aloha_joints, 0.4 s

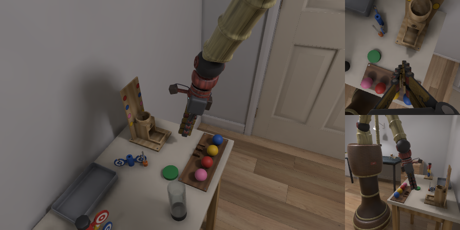R joints 2 53 23 72 31 25 103, 742 38 83, 17 21 -96, 74 -67 -2, 0. Torso joints 368. Camera 287 390 667, 63 -42 -66, -60 -80 -7
[0.032, 0.933, 0.397, 1.260, 0.542, 0.434, 1.792, 0.00, 0.368]

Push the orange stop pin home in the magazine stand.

[0.040, 0.887, 0.466, 1.259, 0.739, 0.410, 1.608, 0.19, 0.368]
